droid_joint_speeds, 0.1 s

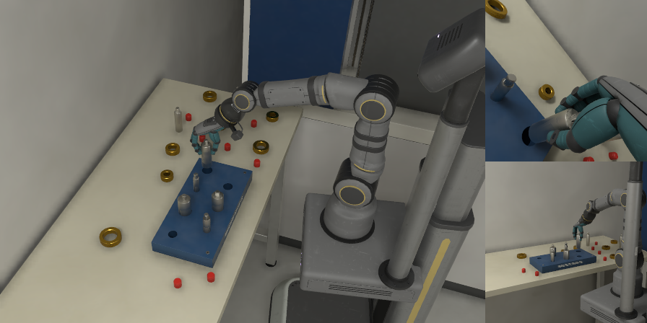R joints 14 -7 1 119 11 33 -17, 459 -66 112, 0 0 -100, 100 -7 0, 20, tips 12 22 105, 20 54 105, 4 55 106. Torso joints 415. Base. Camera 254 1010 1118, 7 -72 -69, -99 -12 2

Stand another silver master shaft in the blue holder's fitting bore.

[-0.01, 0.02, 0.00, 0.02, 0.00, -0.04, 0.00, 0.93, 0.000, 0.000, 0.000, 0.000, 0.000, 0.000, 0.000, 0.000, 0.000, 0.000, 0.000, 0.000, 0.00]
